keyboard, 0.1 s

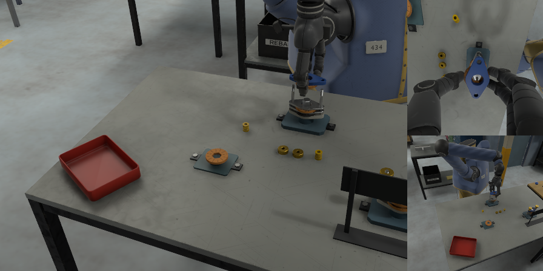R 207 636 1058, 1 100 0, 41 0 91, 46, tips 0 -33 177, 15 36 179, -15 35 179. Base. Camera 773, -5 59 80, 100 8 0

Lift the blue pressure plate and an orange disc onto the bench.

> a8 r3 s15 x15
